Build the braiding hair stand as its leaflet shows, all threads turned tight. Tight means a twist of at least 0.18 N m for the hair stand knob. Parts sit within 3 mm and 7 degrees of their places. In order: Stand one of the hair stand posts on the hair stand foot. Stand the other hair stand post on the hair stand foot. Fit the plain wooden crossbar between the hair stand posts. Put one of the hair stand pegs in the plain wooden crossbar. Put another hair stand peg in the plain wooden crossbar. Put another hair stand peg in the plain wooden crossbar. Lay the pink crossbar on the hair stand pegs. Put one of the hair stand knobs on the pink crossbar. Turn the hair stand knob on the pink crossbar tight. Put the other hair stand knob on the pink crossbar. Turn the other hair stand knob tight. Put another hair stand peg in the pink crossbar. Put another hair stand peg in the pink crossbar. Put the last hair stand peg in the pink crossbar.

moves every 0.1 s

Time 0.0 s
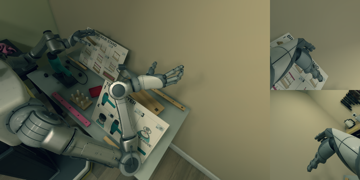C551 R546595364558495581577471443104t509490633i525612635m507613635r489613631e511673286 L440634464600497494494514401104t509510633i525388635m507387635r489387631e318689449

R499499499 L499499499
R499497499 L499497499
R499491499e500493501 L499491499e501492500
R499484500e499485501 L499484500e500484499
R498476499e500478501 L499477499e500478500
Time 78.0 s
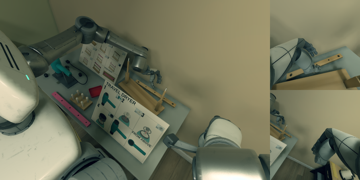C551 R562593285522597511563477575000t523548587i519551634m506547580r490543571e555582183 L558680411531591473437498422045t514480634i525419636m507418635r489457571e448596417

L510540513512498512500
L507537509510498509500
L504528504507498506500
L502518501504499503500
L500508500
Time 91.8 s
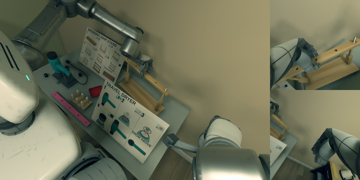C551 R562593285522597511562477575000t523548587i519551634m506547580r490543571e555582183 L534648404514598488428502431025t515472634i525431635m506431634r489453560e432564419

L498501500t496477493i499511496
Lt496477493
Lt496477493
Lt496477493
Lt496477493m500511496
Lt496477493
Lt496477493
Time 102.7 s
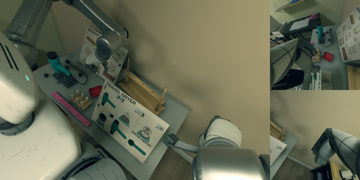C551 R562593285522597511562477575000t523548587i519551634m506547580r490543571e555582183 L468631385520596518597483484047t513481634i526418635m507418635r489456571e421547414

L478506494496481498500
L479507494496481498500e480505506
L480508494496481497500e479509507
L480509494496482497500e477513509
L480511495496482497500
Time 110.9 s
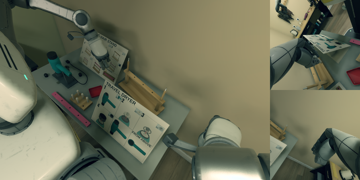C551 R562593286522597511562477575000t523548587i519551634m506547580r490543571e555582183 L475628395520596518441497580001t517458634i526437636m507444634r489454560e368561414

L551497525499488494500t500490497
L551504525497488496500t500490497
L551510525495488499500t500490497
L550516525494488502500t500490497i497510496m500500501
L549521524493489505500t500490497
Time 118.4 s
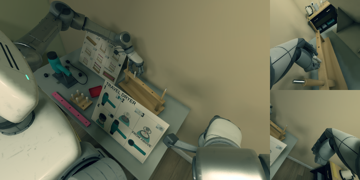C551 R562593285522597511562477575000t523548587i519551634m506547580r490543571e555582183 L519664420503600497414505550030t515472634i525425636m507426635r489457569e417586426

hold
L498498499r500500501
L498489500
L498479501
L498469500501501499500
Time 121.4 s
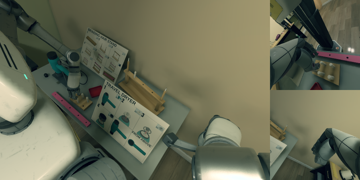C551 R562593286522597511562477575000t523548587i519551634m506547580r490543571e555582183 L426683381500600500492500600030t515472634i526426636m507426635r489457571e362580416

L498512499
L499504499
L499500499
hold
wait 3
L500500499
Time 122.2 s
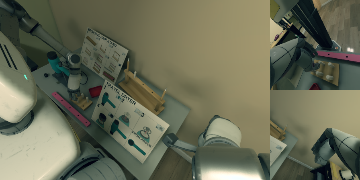C551 R562593286522597511562477575000t523548587i519551634m506547580r490543571e555582183 L426685381500600500493500600030t515472634i526426636m507426635r489457571e364582417

hold
hold
L500499500
hold
L500501499
L499509499
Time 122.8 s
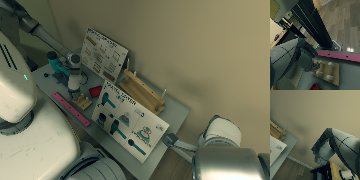C551 R562593286522597511562477575000t523548587i519551634m506547580r490543571e555582183 L427686380500600500493500600030t515472634i526426636m507426635r489457571e364582417

L499518500
L500520500
L500518500
L499515500
L499513499
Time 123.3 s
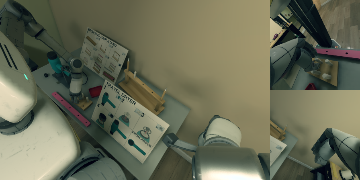C551 R562593286522597511562477575000t523548587i519551634m506547580r490543571e555582183 L427695381500600500493500600030t515472634i526426636m507426635r489457571e368588420

L499508499
hold
hold
hold
Lt501497500i500504500m500504500
Lt501495500i500506500m500505500
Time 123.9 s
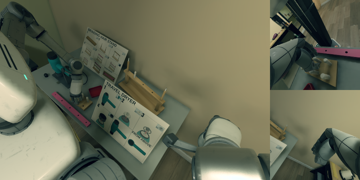C551 R562593286522597511562477575000t523548587i519551634m506547580r490543571e555582183 L427697381500600500493500600027t515471634i526428636m506428635r489457571e368590420

Li500506500m500505500
Lt501496500i500506500m500505500
Lt501497500i500506500m500505500
Lt501497500i500506500m500505500
Lt501496500i500506500m500505500
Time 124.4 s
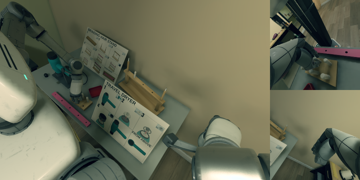C551 R562593286522597511562477575000t523548587i519551634m506547580r490543571e555582183 L427697381500600500493500600012t516465634i526438636m506436635r489457571e368590420

Li500506500m500505500
Lt501496501i500506500m500505500
Lt501496500i500505499m500505499
Lt500499499i500503499m500501499
Lt501494498i499503499m500502499r500499499
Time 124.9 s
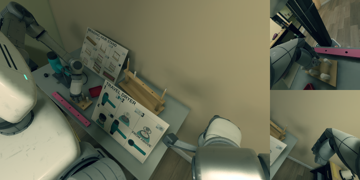C551 R562593286522597511562477575000t523548587i519551634m506547580r490543571e555582183 L427697381500600500493500600005t516463635i526444636m507440635r489457571e368590420

Lt501490497i498504499m500504498r500500497
Lt501488496i498505498m500505497r500500497
L500495499t501489496m500506497r500500497
L500486499t501489496i499507497m500507497r500500497
L500477500t501489497r500500497
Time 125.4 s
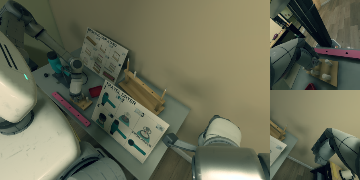C551 R562593286522597511562477575000t523548587i519551634m506547580r490543571e555582183 L427693381500600500493500600003t517461634i526444635m507441635r489457566e368588420

L499471500500499499500t501489497r500500497
L501464499501498499500t501489497i498505498r500499497
L503455499503497498500t501488496r500499497
L506448500506496497500t501488496r500499497
L509445500507495496500t501488496r500499498
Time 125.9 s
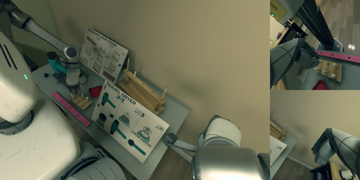C551 R562593286522597511562477575000t523548587i519551634m506547580r490543571e555582183 L429671381504600507488494599003t517461634i526444635m507440635r489455562e358577413

L514445501508495494500t501489496
L519447502507495493500t501489497m499507497r500498499
L524449503506494493500t501489497e493483490
L530452504505494493500t501489497e502484496
L536456506503494493500t501489496e511486502
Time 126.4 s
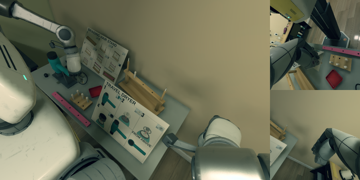C551 R562593285522597511563477575000t523548587i519551634m506547580r490543571e555582183 L441645384514597519477484596003t517461634i526444635m507441635r489453560e352567406

L541461507500494494500t501489496
L545466508498494495500t501489496
L549471509497493495500t501489497
L552477509497493495500t501489497
L554483509498493495500t501489497
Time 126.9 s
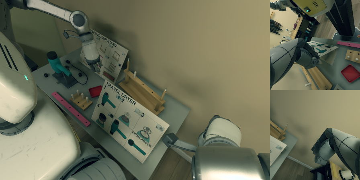C551 R562593286522597511562477575000t523548587i519551634m506547580r490543571e555582183 L466630389519597518465490593003t517461634i526444635m507441635r489453560e366562413

L555489509498494495500t501488496
L556493510498494495500t501488496
L556498510498493495500t501489496
L556502510498493496500t500489497e548501510
L556507510497494498500t500489497
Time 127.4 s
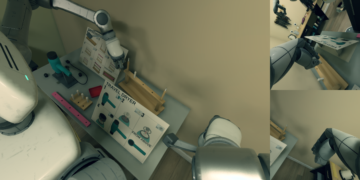C551 R562593286522597511562477575000t523548587i519551634m506547580r490543571e555582183 L495628395523596516454496589003t517461634i526444635m507441635r489453560e389562420

L556511510496494501500t500489497
L556517510494494504500t500488497i499505499
L555522510493494507500t500489496
L552527509493494509500t500489496
L548532509494494510500t500489496
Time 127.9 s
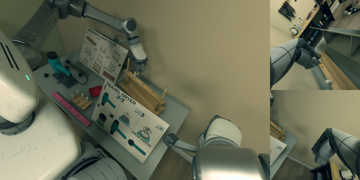C551 R563593285522597511563477575000t523548587i519551634m506547580r490543571e555582183 L522639400509599505445501584002t517461634i526445636m507441636r489453560e420569423

L541537508495495509500t500489497
L531541506497495507500t500489497
L520538503498496504500t500489497
L510529502t500489496
L503518501500498500500t500489496
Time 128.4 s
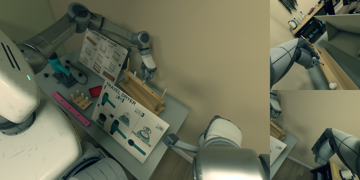C551 R563593285522597511562477575000t523548587i519551634m506547580r490543571e555582183 L534656403499600499440500580002t517461634i526445636m507441636r489453560e440583420

L500508500t500489496
L499503499t500489497
Lt500489497
Lt500489497
Lt500489496
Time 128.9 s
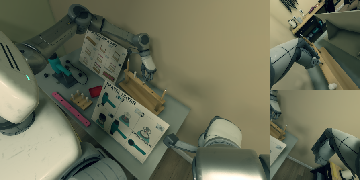C551 R563593285522597511562477575000t523548587i519551634m506547580r490543571e555582183 L535658403499600500440500580002t517461634i526445636m507441636r489453560e440584420

Lt500489496
Lt500489496
Lt500489497
L498499500t500489497
Lt500489497
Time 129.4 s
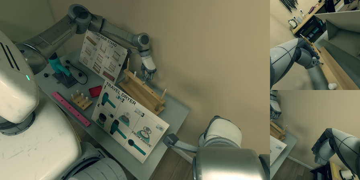C551 R562593285522597511562477575000t523548587i519551634m506547580r490543571e555582183 L534658403499600500440500580002t517461634i526445636m507441636r489453560e440584420

Lt500489496
L498499500t500489496
Lt500489496
L498499500t500489497
L498501500t500489497
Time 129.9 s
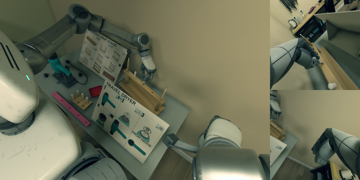C551 R562593285522597511562477575000t523548587i519551634m506547580r490543571e555582183 L534658403499600500440500580002t517461634i526445636m507441636r489453560e440584420

L497503500t500489497
L497504500t500489496
L498504500t500489496
L498503500t500489496
Lt500489497
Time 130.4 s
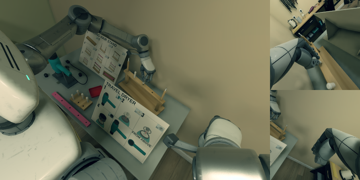C551 R562593285522597511562477575000t523548587i519551634m506547580r490543571e555582183 L534660403499600500440500580002t517461634i526445636m507441636r489453560e440585420

L498501500t500489497
L499502500t500489497
L499503500t500489496
L499502500t500489496
L498501500t500489496
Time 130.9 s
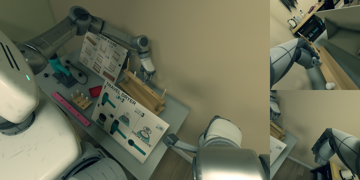C551 R562593285522597511562477575000t523548587i519551634m506547580r490543571e555582183 L534662403499600500440500580002t517461634i526445636m507441636r489453560e440586420

Lt500489497
Lt500489497
Lt500489497
Lt500489496
Lt500489496
L499500500t500489496
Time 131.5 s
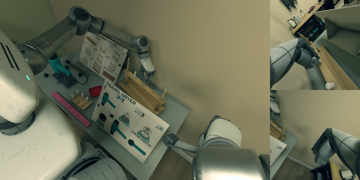C551 R562593285522597511562477575000t523548587i519551634m506547580r490543571e555582183 L534662403499600500440500580002t517461634i526445636m507441636r489453560e440586420

L498502500499500498500t500489497
L496504501498500496500t500489497
L496505501t500489497
L498504501499500498500t500489496
L499502500t500489496
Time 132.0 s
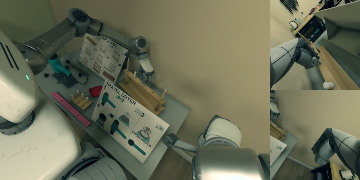C551 R562593285522597511562477575000t523548587i519551634m506547580r489543571e555582183 L533664403503600498440504580002t517461634i526445636m507441636r489453560e438589421

L499501500t500489496
Lt500489497
Lt500489497
Lt500489497
Lt500489496
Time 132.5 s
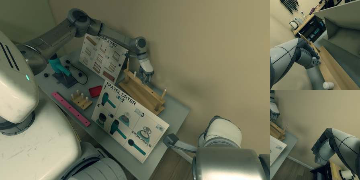C551 R562593285522597511562477575000t523548587i519551634m506547580r490543571e555582183 L533664403503600498440504580002t517461634i526445636m507441636r489453560e438590421

Lt500492497i499503498m500505497
Lt500497499i500501499m500502499
Lt500500501i500499500m500499500
Lt500501500
Li500499500m500499500
Lt500501499i500499500m500499500
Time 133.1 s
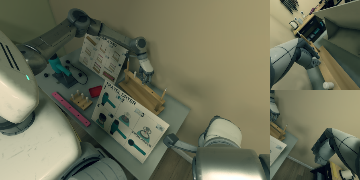C551 R562593285522597511562477575000t523548587i519551634m506547580r490543571e555582183 L533664403503600498440504580006t516463634i527443636m507439636r489453560e438590421

Lt500503500i500497500m500497500
Lt499507500i500490501m500493500r500501503
Lt499509500i499488499m500490500r500501506
Lt499509500i499487499m500490500r500501506
Lt499505500r500501506
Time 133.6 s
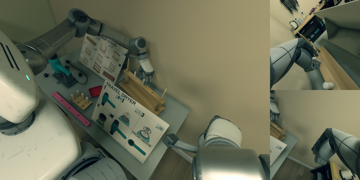C551 R562593285522597511562477575000t523548587i519551634m506547580r490543571e555582183 L533664403503600498440504580028t515473634i526429635m507428636r489455566e438590421

Lt500501500r500502505
L498497500t500499500
L498489500r500501502
L498478501
L497469500501501500500
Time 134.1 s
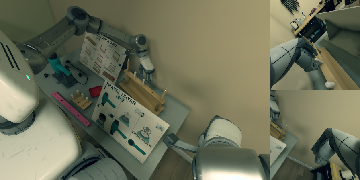C551 R562593285522597511562477575000t523548587i519551634m506547580r490543571e555582183 L533659404503600498440504580030t515473634i526427635m507426636r489457571e437587422

L493463499501502499500
L483458498503503496500
L472455497505504493500
L459459495507505491500
L450468493508505491500
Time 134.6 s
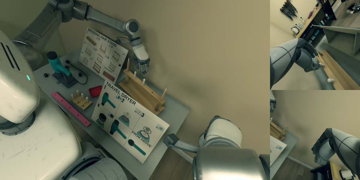C551 R562593285522597511562477575000t523548587i519551634m506547580r490543571e555582183 L521638402514599507445502584030t515473634i525427635m507426636r489457571e422573423

L444478493509506491500
L442486493509506493500
L440494493507507496500e443487496
L440499493505507499500
L441502493504507502500
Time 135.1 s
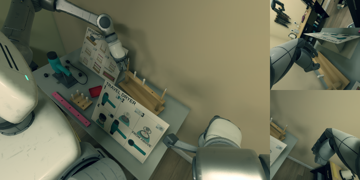C551 R562593285522597511562477575000t523548587i519551634m506547580r490543571e555582183 L489633398524595519456493589030t515473634i525427635m507426636r489457571e386564421

L441507493503507504500
L442510493502507506500
L442513493501507506500
L444516493501507506500
L444519493502507506500
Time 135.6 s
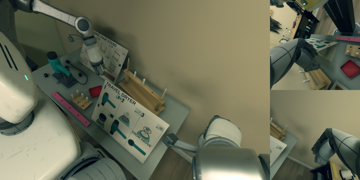C551 R562593285522597511562477575000t523548587i519551634m506547580r490543571e555582183 L463639394520596520466488593030t515473634i525427635m507426636r489457571e368565415

L445522494502507507500
L446525494502507507500
L449528494500507507500
L450531494497507508500
L453534495494507509500
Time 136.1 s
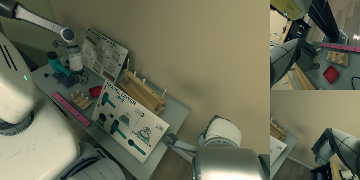C551 R562593285522597511562477575000t523548587i519551634m506547580r490543571e555582183 L436654390511598518480485597030t515473634i525427635m507426636r489457571e352568407

L456538496492507510500
L461542497491506509500e501510504
L465546497491505507500e505512507
L473547498493505505500e510515511
L481545498495504503500e513518513
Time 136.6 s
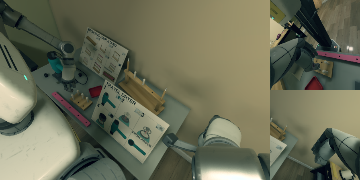C551 R562593286522597511562477575000t523548587i519551634m506547580r490543571e555582183 L419677388501600502491498600030t515473634i525427635m507426636r489457571e352575409

L489535498497503502500
L495524498499502501500
L498512499
hold
hold
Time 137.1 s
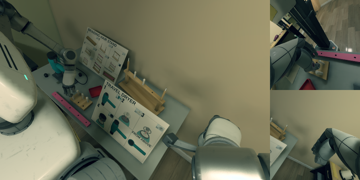C551 R562593286522597511562477575000t523548587i519551634m506547580r489543571e555582183 L417686388500600500493500600030t515473634i525427635m507426636r489457571e356580413

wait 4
L500500499
hold
L500500499
hold
hold
L500509498
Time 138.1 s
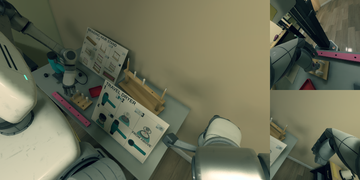C551 R562593286522597511562477575000t523548587i519551634m506547580r490543571e555582183 L417686388500600500493500600030t515473634i525427635m507426636r489457571e356580413

L500518497499500499500
L500521498
L500517499
L500515499
L499513499
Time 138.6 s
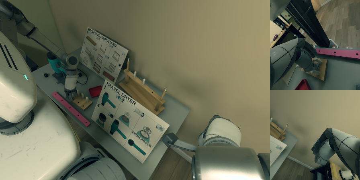C551 R562593286522597511562477575000t523548587i519551634m506547580r490543571e555582183 L417696387501600499493501600030t515473634i525427635m507426636r489457571e360586416

L499508499
hold
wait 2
Lt501497500i500502500m500504500
Lt501495500i500504500m500506500
hold
